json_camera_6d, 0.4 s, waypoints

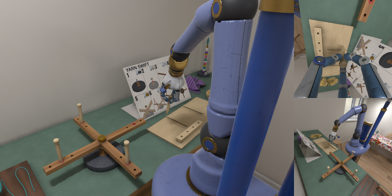R 104 6 969, -8 72 69, -44 -65 62, 7, tips 0 -11 145, 10 5 146, -10 6 146. Base. Camera 1471, 1 -88 -47
{"arm": {"position": [0.104, 0.006, 0.969], "rotation": [-0.896, 0.251, -0.366, -0.436, -0.648, 0.624], "gripper": 0.007, "thumb": [0.000, -0.011, 0.145], "index": [0.010, 0.005, 0.146], "middle": [-0.010, 0.006, 0.146]}, "base": [0.000, 0.000, 0.000]}

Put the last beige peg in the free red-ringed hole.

{"arm": {"position": [-0.028, 0.010, 0.928], "rotation": [-0.894, 0.204, -0.400, -0.448, -0.469, 0.761], "gripper": 0.021, "thumb": [0.000, 0.011, 0.130], "index": [-0.020, -0.010, 0.122], "middle": [0.020, -0.012, 0.120]}, "base": [0.000, 0.000, 0.000]}
